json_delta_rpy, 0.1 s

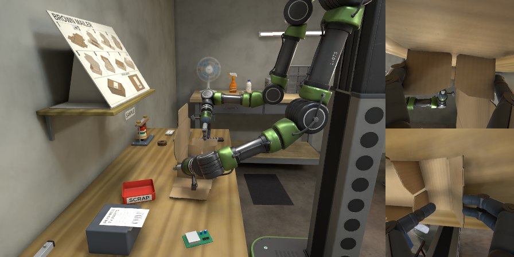R 495 -207 69, 2 23 -97, -8 -97 -23, 44, tips 0 -33 130, 12 29 129, -12 28 129. L 524 96 42, -3 -86 -50, 100 -4 0, 126, tips 0 88 136, 12 -78 144, -12 -83 141. Base. Camera 453 1033 498, 8 -96 -28, -100 -8 -1

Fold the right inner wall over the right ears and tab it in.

{"right": {"grip": 0.34, "index": {"index_x": 0.0, "index_y": 0.8, "index_z": 1.9}, "middle": {"middle_x": 0.0, "middle_y": -0.1, "middle_z": 1.0}}}
